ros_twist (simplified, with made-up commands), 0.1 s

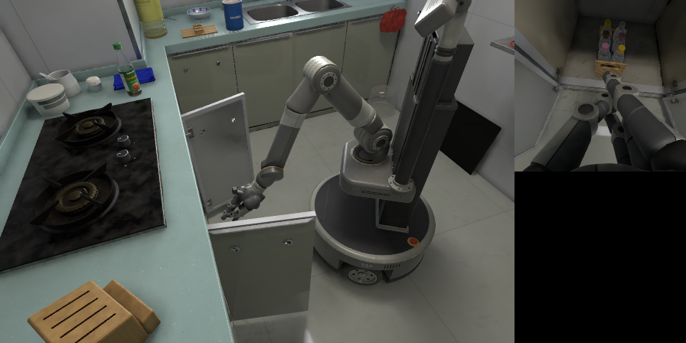R 579 346 457, 56 38 -74, 58 -81 2, 0, tips 0 22 173, 30 13 190, 0 39 192, -30 11 189. Base. Camera 184 1097 1480, 24 -69 -68, -96 -26 -8

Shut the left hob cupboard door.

twist: {linear: {x: -0.044, y: 0.130, z: 0.232}, angular: {x: -0.16, y: 0.27, z: 0.16}}
gripper: {position: 0.000}
thumb: {thumb_x: 0.000, thumb_y: -0.036, thumb_z: 0.019}
index: {index_x: 0.000, index_y: 0.000, index_z: 0.000}
middle: {middle_x: 0.000, middle_y: -0.035, middle_z: 0.000}
ring: {ring_x: 0.000, ring_y: 0.000, ring_z: 0.000}
cmd_vel: {linear: {x: 0.000, y: 0.000}, angular: {z: 0.00}}
